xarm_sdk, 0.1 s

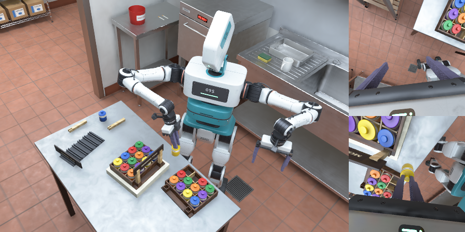R 401 -97 158, 2 25 -97, -99 11 1, 17. L 433 378 249, 0 0 -100, -1 -100 0, 128. Base. Camera 1437 205 1406, -69 -22 -69, -33 94 4
right.set_servo_cartesian([401.0, -97.1, 157.7, 179.6, 14.4, -96.4])
right.set_gripper_position(110)
left.set_servo_cartesian([432.6, 378.0, 249.1, 180.0, -0.1, -0.5])
left.set_gripper_position(850)
base.move(0.0, 0.0, 0.0)

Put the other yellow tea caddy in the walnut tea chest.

right.set_servo_cartesian([435.5, -44.4, 164.7, 179.9, 14.8, -100.8])
right.set_gripper_position(1)
left.set_servo_cartesian([432.4, 378.1, 248.7, 179.9, -0.1, -0.5])
